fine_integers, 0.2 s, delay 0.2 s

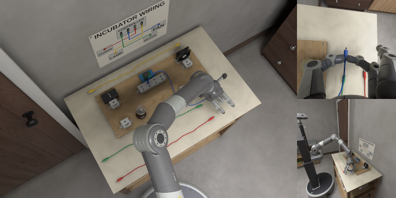R 448 -561 69, -15 -44 -88, -99 13 10, 4, tips 0 -17 158, 30 96 176, 0 9 160, -30 96 176. Base. Camera 225 46 1453, 28 -20 -94, -60 -80 0
44831,-56054,6932,18053,-20041,3259,356,0,-1745,15849,3034,9584,17602,0,942,16018,-3034,9552,17596,0,0,0

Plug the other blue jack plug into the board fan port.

44224,-55846,9344,16956,-23259,1150,0,0,-244,14853,3034,9473,17629,0,-1255,14419,-3034,9413,17633,2,-1,3
